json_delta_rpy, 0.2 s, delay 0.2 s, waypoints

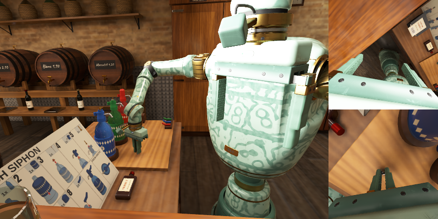R 350 -387 42, 0 -1 -100, 35 -94 1, 11. L 428 222 409, 0 0 -100, 0 -100 0, 110. Base. Camera 686 374 531, -52 -79 -33, -83 56 -4

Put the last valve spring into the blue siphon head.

{"right": {"position": {"x": 0.0, "y": 0.0, "z": 20.0}, "rotation": {"roll": 0.2, "pitch": 0.0, "yaw": -0.3}, "grip": 0.00}, "left": {"position": {"x": 0.1, "y": -0.7, "z": -0.6}, "rotation": {"roll": -0.1, "pitch": 0.3, "yaw": 0.1}}, "base": {"forward": 0.2, "left": 0.1, "turn_left": 0.0}}
